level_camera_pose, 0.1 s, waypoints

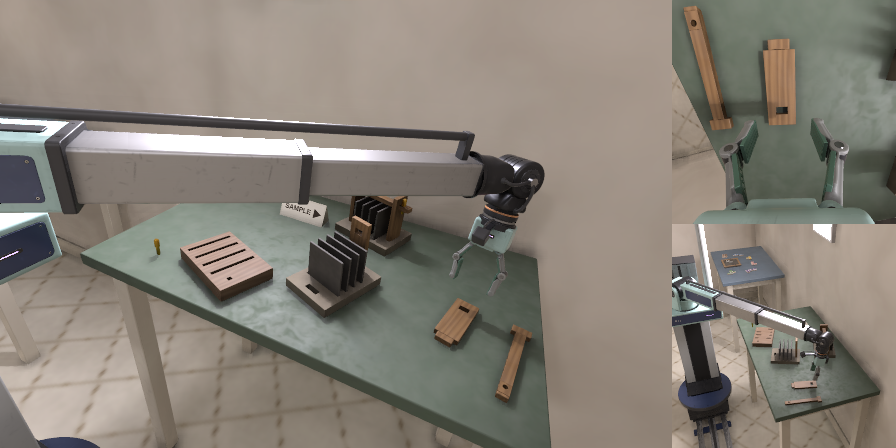R 328 449 592, -14 98 -17, -79 0 62, 67. Base. Camera 1370, 5 50 87, 100 -9 0
R582612398486598483421500562067 B500500500

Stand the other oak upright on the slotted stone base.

R583616397485597482421500562067
